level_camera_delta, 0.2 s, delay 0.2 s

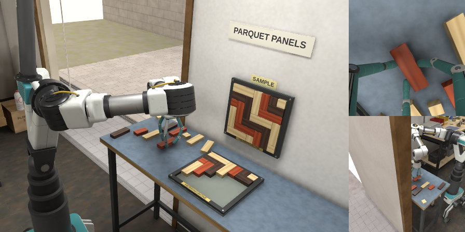R 10 767 1212, 0 100 0, 26 0 96, 43, tips 0 -28 199, 26 15 199, -23 12 199. Base. Camera 797, 2 46 89, 100 -5 0

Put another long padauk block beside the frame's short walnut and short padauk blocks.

R547470450500533500485t500503499i492495498m504500500 B500500500
